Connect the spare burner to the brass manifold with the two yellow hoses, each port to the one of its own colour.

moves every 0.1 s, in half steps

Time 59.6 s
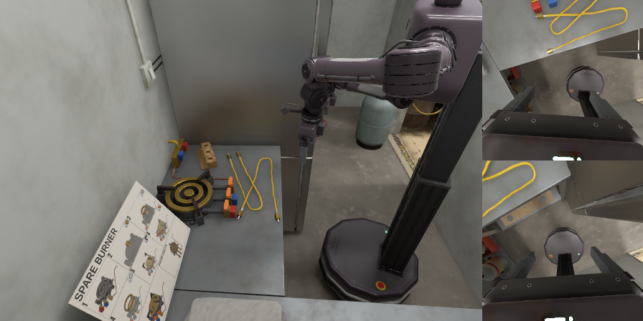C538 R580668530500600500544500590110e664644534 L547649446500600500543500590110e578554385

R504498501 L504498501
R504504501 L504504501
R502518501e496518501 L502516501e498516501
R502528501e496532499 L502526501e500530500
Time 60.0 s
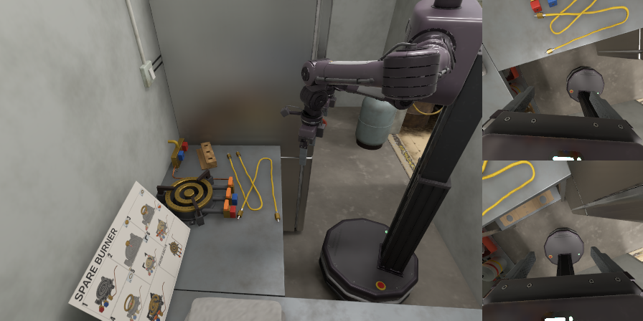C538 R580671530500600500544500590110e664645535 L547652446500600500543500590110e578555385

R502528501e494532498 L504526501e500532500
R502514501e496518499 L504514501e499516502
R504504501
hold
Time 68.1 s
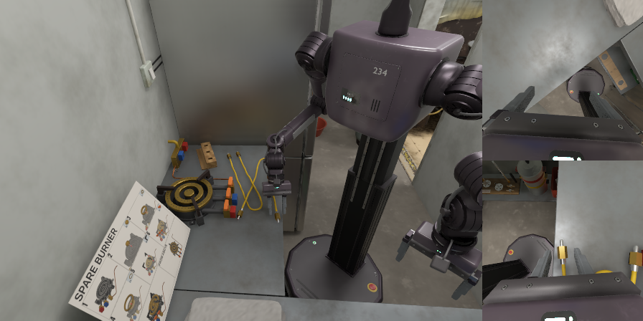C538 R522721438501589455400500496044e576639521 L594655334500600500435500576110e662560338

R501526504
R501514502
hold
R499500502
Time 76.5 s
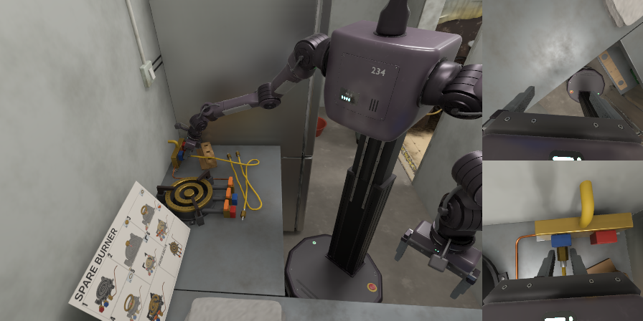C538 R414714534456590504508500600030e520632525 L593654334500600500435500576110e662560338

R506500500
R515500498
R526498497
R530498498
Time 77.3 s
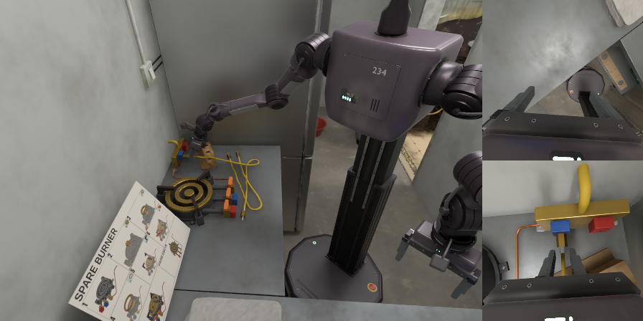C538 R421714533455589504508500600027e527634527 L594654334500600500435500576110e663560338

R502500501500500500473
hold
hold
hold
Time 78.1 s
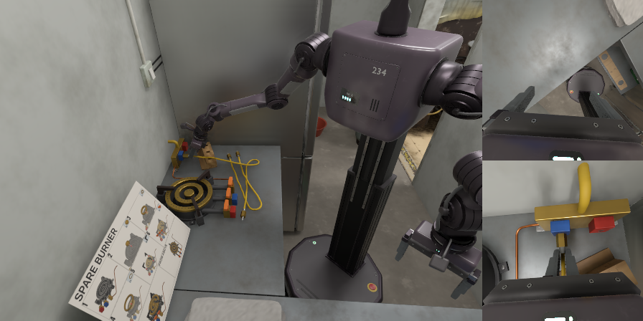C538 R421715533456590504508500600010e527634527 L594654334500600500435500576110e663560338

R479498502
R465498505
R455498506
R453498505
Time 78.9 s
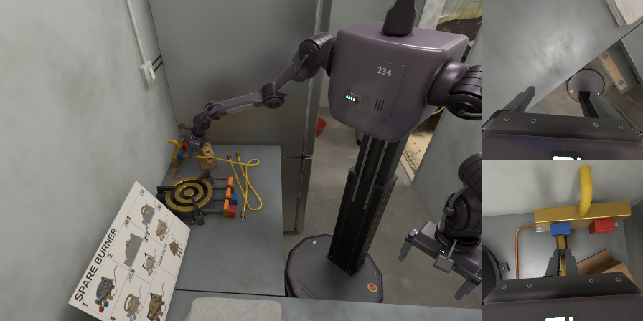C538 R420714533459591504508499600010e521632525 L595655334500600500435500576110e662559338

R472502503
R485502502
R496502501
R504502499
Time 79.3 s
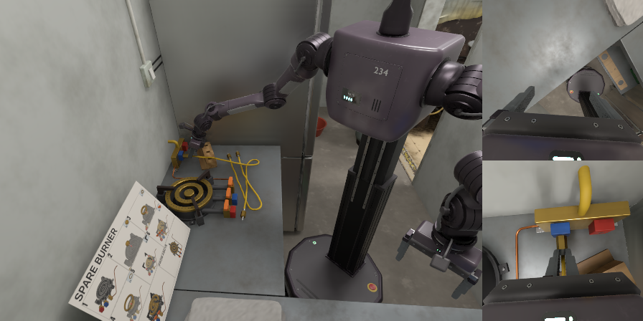C538 R420714533457590504508499600010e525634527 L594654334500600500435500576110e662559338

R504502499
hold
hold
hold
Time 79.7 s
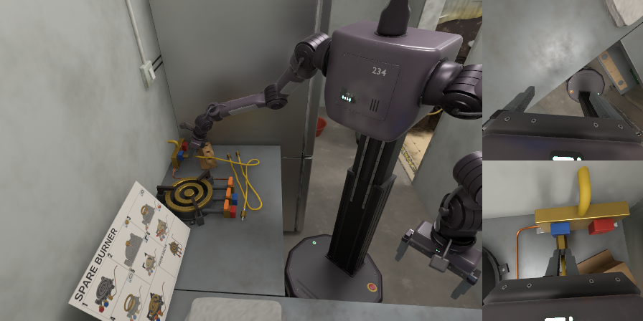C538 R420714533455589504509499600010e526634527 L594655334500600500435500576110e662560338

R504502499500500500527
hold
hold
hold
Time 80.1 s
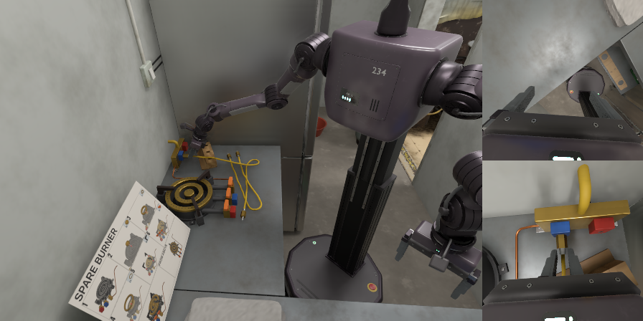C538 R420715533455589505509499600027e527634527 L594654334500600500435500576110e663560338

hold
hold
R504494501
R510482501
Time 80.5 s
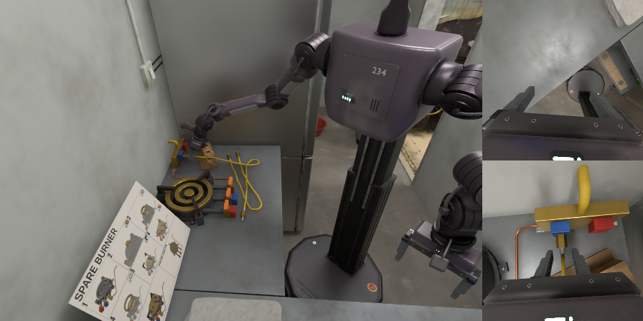C538 R421714533455589504509499600037e527634527 L593654334500600500435500576110e663560338

R518468497500500500507
R530452483499496502500
R542442468499490504500
R550440448500480508500
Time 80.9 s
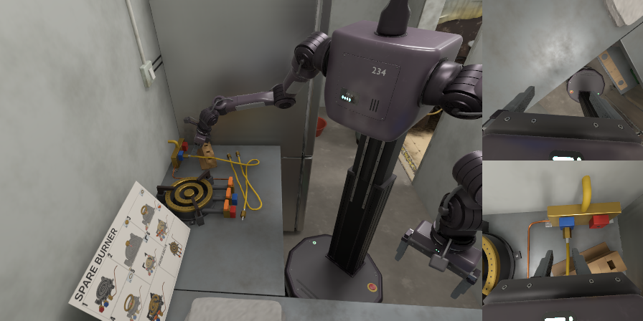C538 R427703528453588502503500600040e536635530 L594654334500600500435500576110e663560338

R554446428499472512500
R558456419499468510500
R559464417502464509500
R555478422505464505500
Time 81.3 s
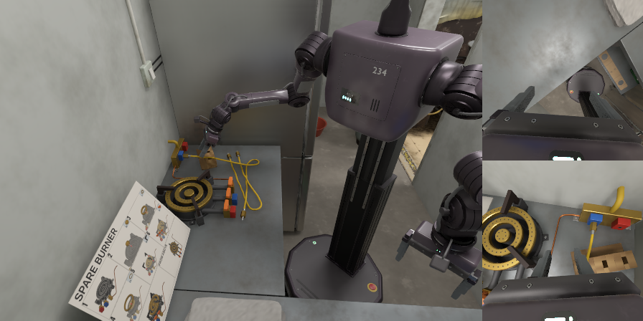C538 R440694510448585490478498598044e551636533 L594655334500600500435500576110e662560338

R551492429506464500500
R548500433507462498500
R550500435507462498500
R550500435507462498500
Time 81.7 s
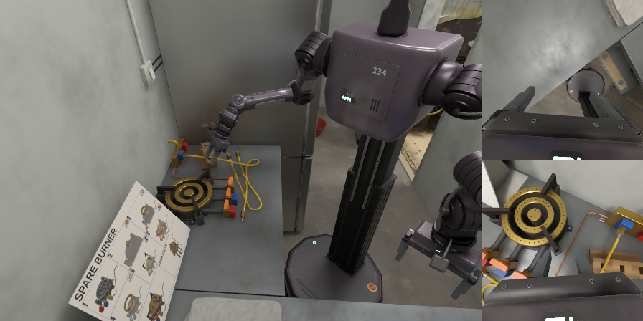C538 R451694495453586481452493587044e555634535 L594655334500600500435500576110e662560338

R549500437509464496500e496488513
R551500438509464496500e492488514
R551500438507462498500
R551502438507464498500
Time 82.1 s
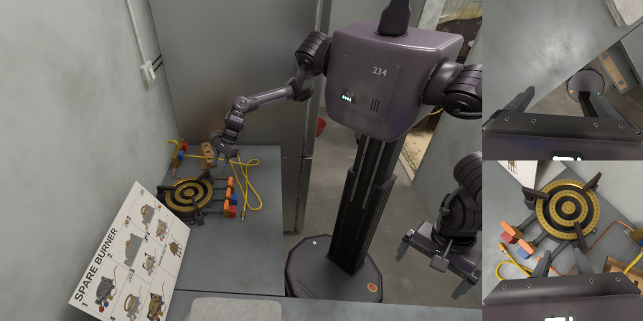C538 R462694480461588475429489569044e555632538 L594655334500600500435500576110e662560338

R552504436509464496500
R549510437511464497500
R549518437513466498489
R551524438515466498500
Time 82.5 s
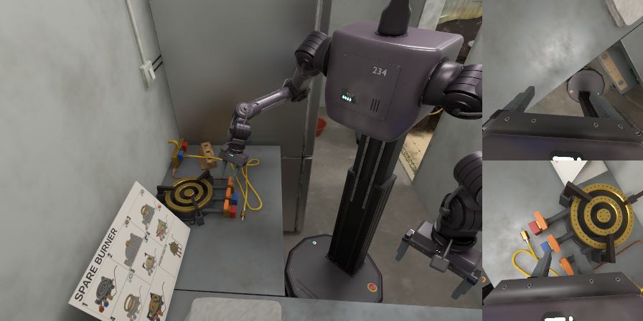C538 R473697466470592474413484546044e550632538 L594655334500600500435500576110e662560338

R553530438518466497500
R552540440519468497500
R549546443521470500500
R546548449521474500500
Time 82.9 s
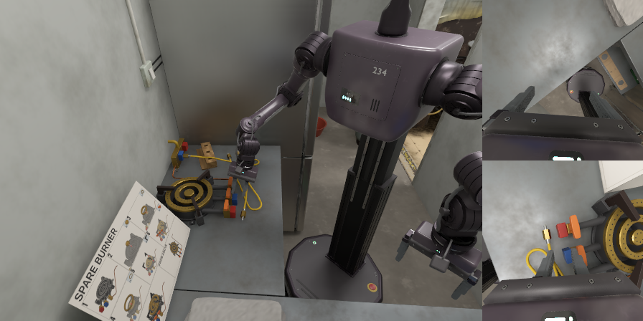C538 R484706452477596483404480521033e543635533 L594655334500600500435500576110e663560338

R539544457519478499500
R528532468515486500500
R518522480508490500500
R510510493
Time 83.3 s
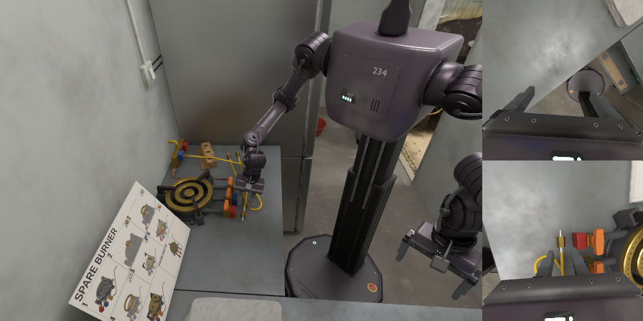C538 R489713446478597490403479509033e537638527 L594655334500600500435500576110e663560338

hold
R499498502500500500500
R499500502
R500502500500500500495
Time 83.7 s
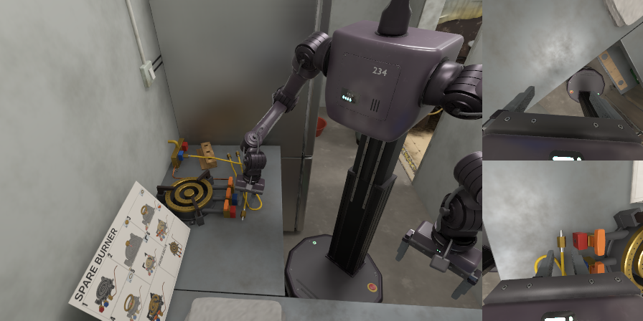C538 R489713446478597490403479509033e537638527 L594655334500600500435500576110e663560338

R499510498499502496500
R495520495498502493500
R496526493498502493500
R495528495500500494500
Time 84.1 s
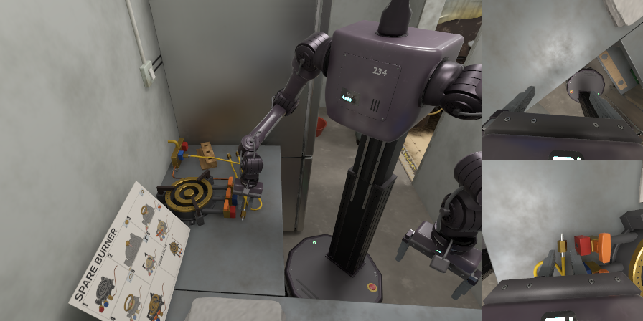C538 R488718444483598489402484510028e537640523 L594655334500600500435500576110e663560338

R497526497
R496524499
R496522499
R498518501
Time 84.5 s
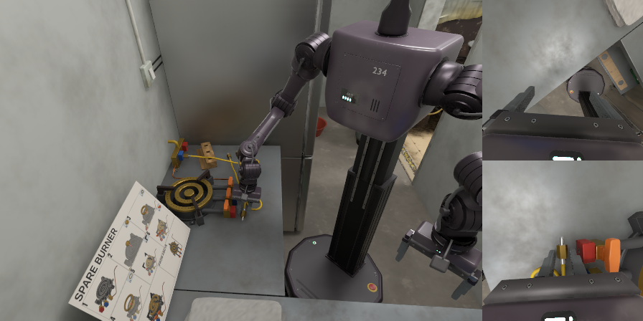C538 R487724443484598490402485510028e535641521 L594655334500600500435500576110e663560338

R499510502
hold
hold
R501500502500500500472
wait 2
R499498502
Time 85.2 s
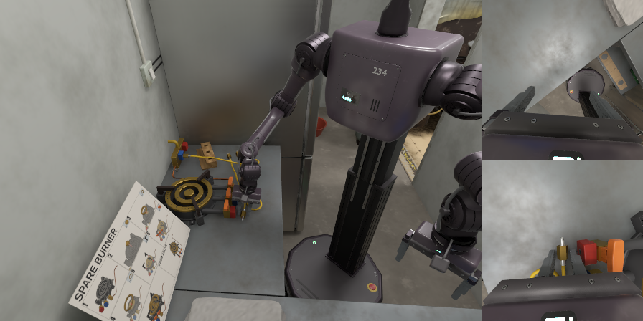C538 R487725443484598490402485510028e534640521 L594655334500600500435500576110e663560338

hold
hold
hold
hold
R503484503
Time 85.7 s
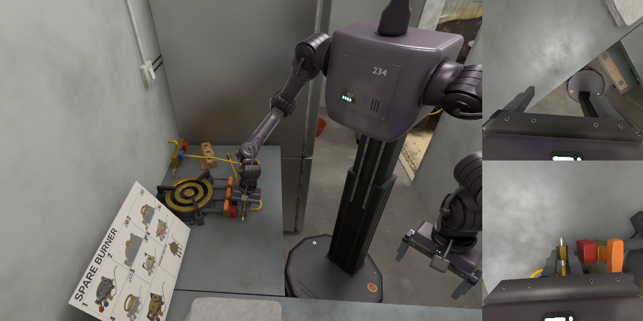C538 R487724443484598490402485510020e534641521 L594655334500600500435500576110e663560338

R507468504500502500500
R512452508498508499500
R515446513498514499500
R513464514498524499500
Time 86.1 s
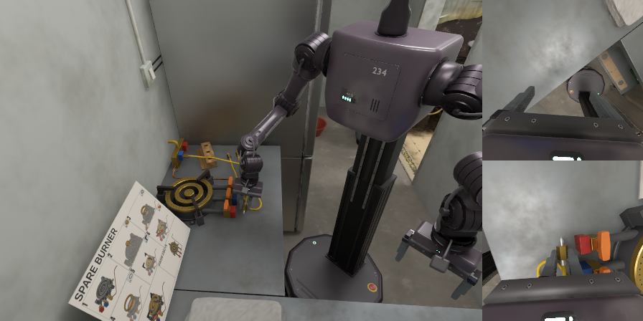C538 R489715445483598490402485516020e540641523 L594655334500600500435500576110e663560338

R511488513496532499500
R509498513496536499500
R509500513496536499500
R508500515496536499500
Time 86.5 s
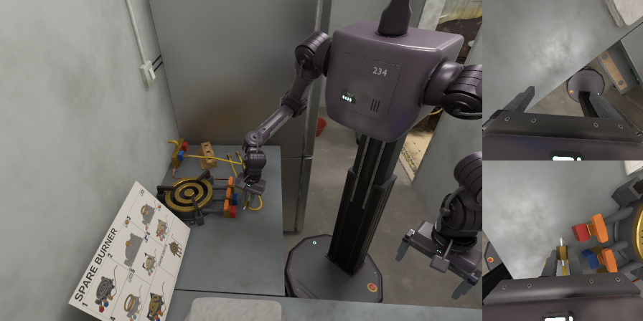C538 R491714447482598491410487541020e546642523 L594655334500600500435500576110e663560338

R508500515496534501500
R511500513496534501500
R511500513496536499500
R509500513496536499500
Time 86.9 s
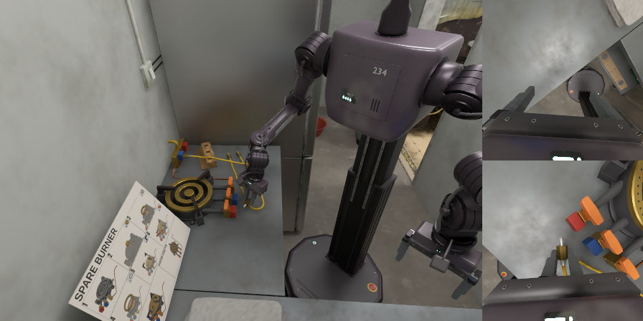C538 R493714450480598493424489564020e552641525 L594655334500600500435500576110e663560338

R511502513496536499500
R511500513494536498500
R511500513494536498500
R511500513496536499500
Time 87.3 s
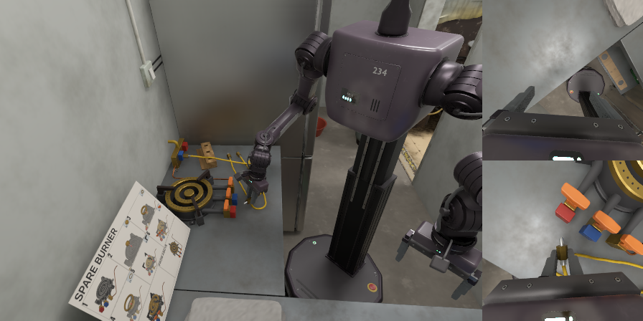C538 R495714452479598495444492583020e557641525 L594655334500600500435500576110e663560338

R511500513496536499500
R509500513496536499500
R511500513496536499500
R511500512496536499500
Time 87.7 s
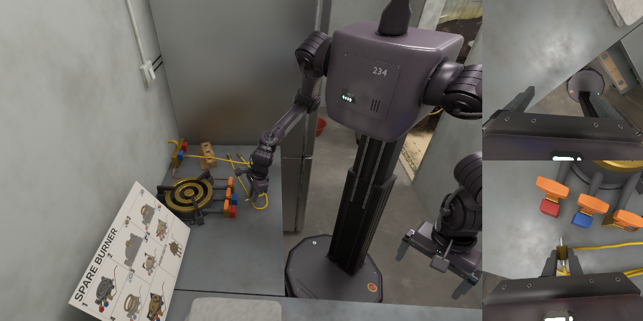C538 R497714455479598498469495595020e561640526 L594655334500600500435500576110e663560338

R511500513496536501500
R511500513496536501500
R506502514494534498500
R495512511494528498500
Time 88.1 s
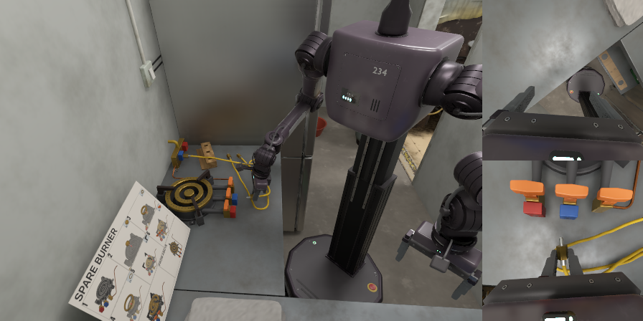C538 R499715457479598501495498600020e564639526 L594655334500600500435500576110e663560338

R482524512498524499500
R475524507500514500500
R476520504
hold
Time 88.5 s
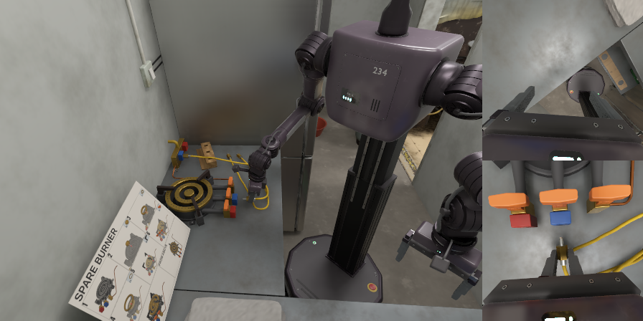C538 R494720459480598502506499600020e564642523 L594655334500600500435500576110e662560338

R497502503
hold
hold
R499498502498502499500
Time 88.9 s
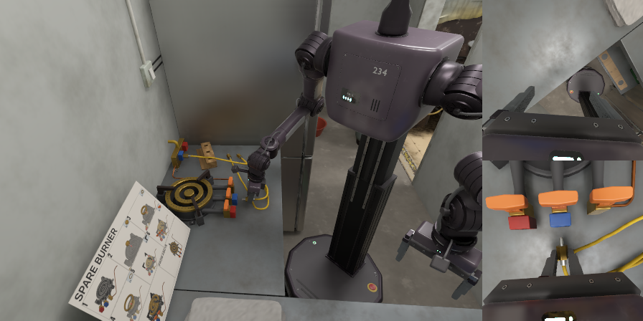C538 R494720459480598502506499600020e564642522 L594655334500600500435500576110e663560338

hold
R495500503
R488504505501504498500
R482504505
